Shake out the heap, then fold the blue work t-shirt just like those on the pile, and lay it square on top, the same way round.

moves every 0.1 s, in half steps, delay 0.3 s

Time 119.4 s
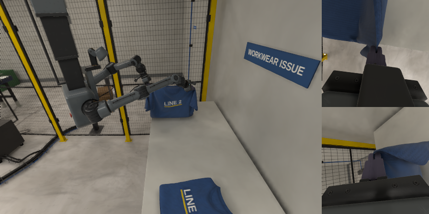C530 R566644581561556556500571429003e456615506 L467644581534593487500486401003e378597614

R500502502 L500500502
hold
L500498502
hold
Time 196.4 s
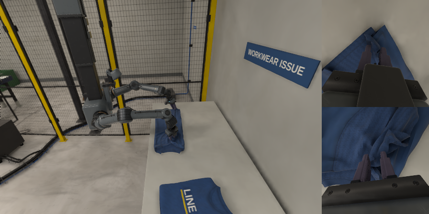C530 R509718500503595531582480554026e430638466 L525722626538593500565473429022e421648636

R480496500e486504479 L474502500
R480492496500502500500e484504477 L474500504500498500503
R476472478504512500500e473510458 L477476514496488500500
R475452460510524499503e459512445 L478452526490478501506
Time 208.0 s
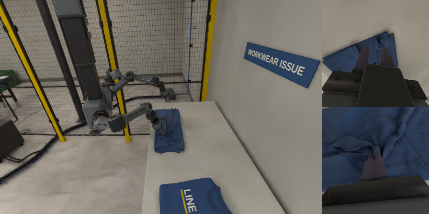C530 R495716509550587500500500400003e420644449 L510703637537593500584466457031e409632653

R502510498500500470500e490538475
R500510496500500470500e490546473
R500510496500500474500e488542475
R500506498501500484500e493526487
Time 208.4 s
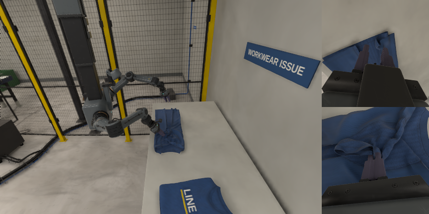C530 R495718509568573500500500400003e418651443 L509703637537593500584466457031e409632653

hold
hold
hold
R500500498500500500517
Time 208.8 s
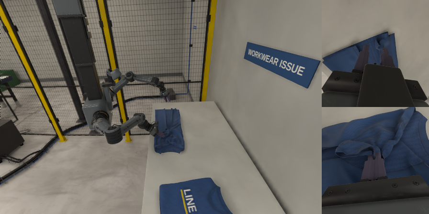C530 R495720508579562500500500400003e416657440 L509703637537593500584466457031e409632653

hold
hold
hold
hold
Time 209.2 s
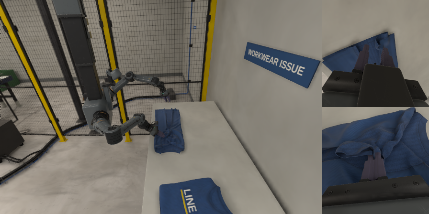C530 R495720508579561500500500400003e416657440 L509703637537593500584466457031e409632653

hold
hold
hold
hold
hold
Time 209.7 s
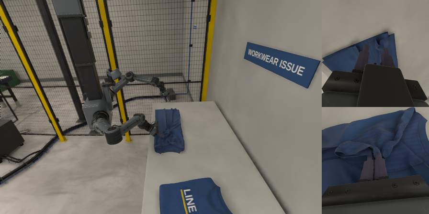C530 R495720508579561500500500400020e416657440 L509703637537593500584466457031e409632653

R484496501
R466492501
R460492501
R464490499500500500503
R471474490498500504500
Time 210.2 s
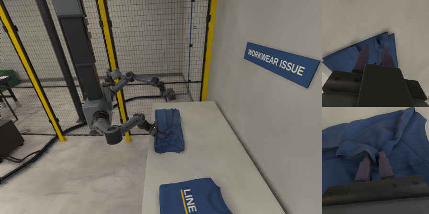C530 R493719508579561500500500400020e415657439 L510703637537593500584466457031e409632653

R478456482499500510506
R482448477501500512500
R482448477501500512504
R480450478499500510500
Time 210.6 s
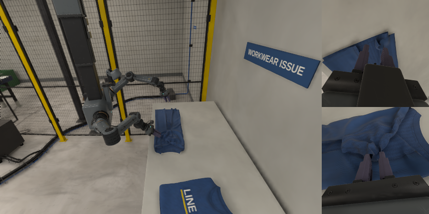C530 R485715507578563500500500400021e411656437 L509703637537593500584466457031e409632653

R482454479499500510500e479486494
R491472489
R498490496
hold
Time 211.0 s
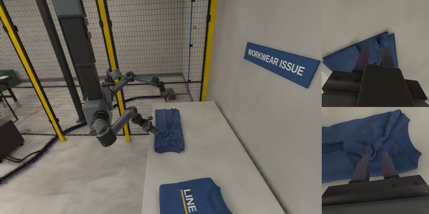C530 R481703501572569500500500400030e405654434 L509703637537593500584466457031e409632653

hold
hold
R500494500e500490500 L500492500e498490498
R500480500e500478500 L500480500e498476498
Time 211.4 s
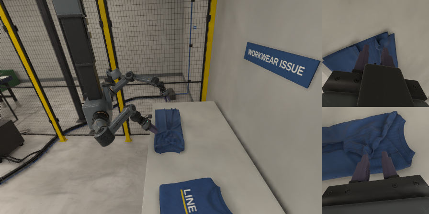C530 R480701501571571500500500400030e405654434 L509703637537593500584466457031e409632653

R502466500e502466500 L502466500e500464500
R502456500e500458500 L502456500e500458500
R500446500e500452502 L500446500e498454498
R500450500e500454502 L500450500e498454498
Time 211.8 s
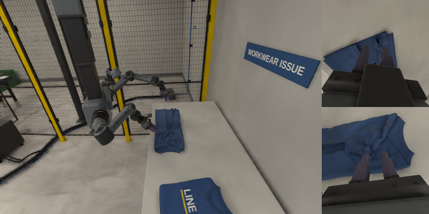C530 R480696500571571500500500400030e405649434 L509699637537593500584466457031e409627653

R500454500e500456500 L500454500e500456500
R500460500e500458500 L500460500e500458502
R500458500e500458500 L500458500e500458500
R498458500e500458500 L500458500e498458500
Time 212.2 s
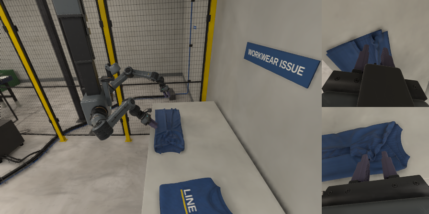C530 R481685501571571500500500400030e405639434 L510687637537593500584466457031e409617653

R500458500e500458500 L500458498e498458500
R500462500e500460500 L500462500e500460500
R500462500e500460500 L500462500e500460502
R500466500e502460500 L500466500e500460504
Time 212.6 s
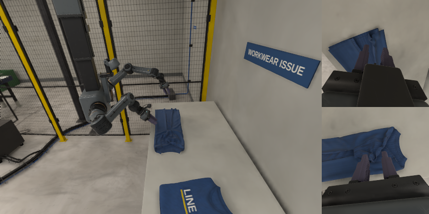C530 R480675501571571500500500400030e405629434 L510678637537593500584466457031e409607653

R500478500e502470500 L500478500e500470504
R500492500
hold
hold
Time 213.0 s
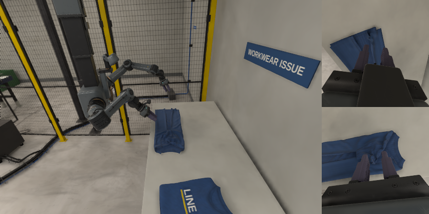C530 R481668501571571500500500400030e405621434 L510671637537593500584466457031e409599653

hold
hold
R517512513500504506500 L492510475494486500500
R534526527503506510503 L482522451486472501503
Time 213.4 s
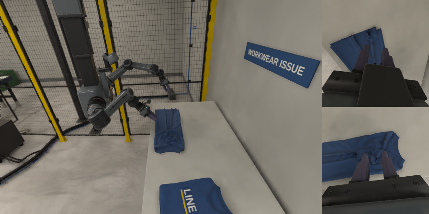C530 R480668501571571500500500400030e405621434 L510671637537593500584466457031e409599653

R543530533503506512500 L481528443482468501500
R541528531503508512505 L481528443482468501504
R539530531501508512500 L479528441484466501500
R539530531503506512506e544480547 L479526443484466503500
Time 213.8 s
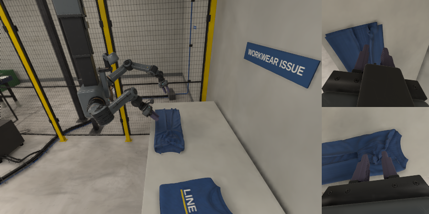C530 R487673505566575498496501400030e412617440 L507675628537593498590464475034e410601654

R539528531503506512500 L479528443482468503500
R539528531503506512500 L481528441482468501504
R539530531503506510500 L479528443484468501500
R539528531501506510503 L479528443484468501500
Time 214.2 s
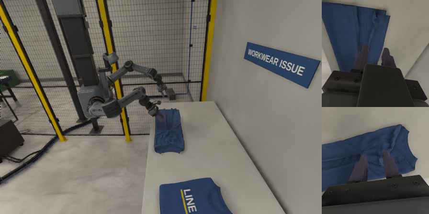C530 R495680512558581496490502400037e423612451 L502681615536593495593464504035e412604654

R539528531501508512500 L481528443482468501500
R541528533503508512500 L481526443482468503503
R541528531503506512500 L479528443484468503500
R539528531503506512504 L481528441484468501500
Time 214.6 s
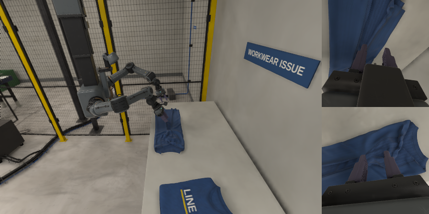C530 R504686519551586494485502401040e432612463 L498688603537593493589467531039e415609653

R539530531503506510500 L481528441482468501500
R539530531503506510500e529510560 L481528443482468501503
R539528531501506512500 L482526445484466501500
R539526531501508512503 L479526443484466503500
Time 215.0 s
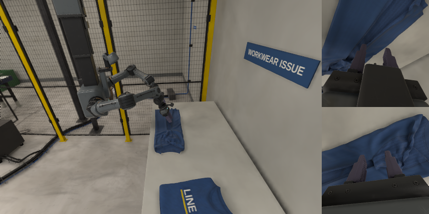C530 R513693527542590494480503402044e440615475 L494694590538592490578474556042e418615649

R539528531503508512500 L479528443482468503500
R539530533503506510500 L481528443482468501504
R539530533503506510500 L481528443484468501500
R538528529501506512503 L481526443484468501500
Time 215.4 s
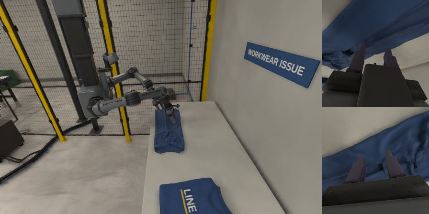C530 R522699534533594493474502403047e446619491 L490700577539591488561484577045e422621644

R538528527501506512500 L484526447484470501500
R536526527503508510500e501548616 L484524451486472501500
R524514520 L487516469490480501500
R511500509 L493506487
